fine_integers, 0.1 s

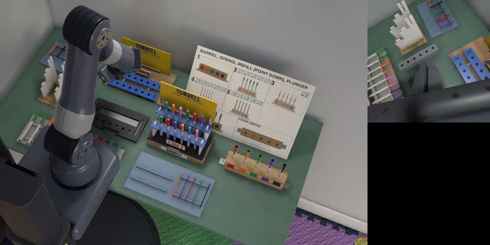R 399 94 206, 14 60 -79, 98 -22 1, 3. Base. Camera -488 -543 1689, 48 17 -86, 41 -91 4
39919,9434,20586,-20574,-16576,-7155,295,0,0,0

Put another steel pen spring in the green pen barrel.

38142,5520,21650,-21712,-15504,-7346,0,-3,-5,0
